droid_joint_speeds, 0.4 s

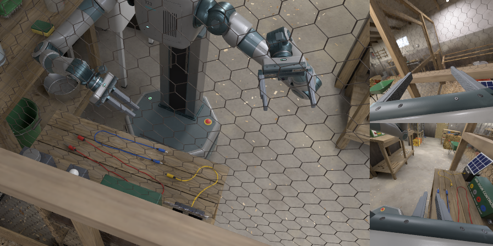R joints 57 26 -52 113 -90 68 -22, 519 83 143, -8 82 -57, 100 10 0, 26. L joints 13 68 44 136 -139 88 27, 488 622 465, 90 43 -7, 42 -90 -16, 128. Torso joints 670. Base. Camera 1311 635 1388, -54 -23 -81, -43 90 4

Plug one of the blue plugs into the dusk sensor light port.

[0.09, -0.42, -0.31, -0.47, -0.34, 0.03, 0.01, 0.80, 0.00, 0.00, 0.00, 0.01, 0.00, 0.01, 0.01, 0.00, 0.000, 0.000, 0.000, 0.000]
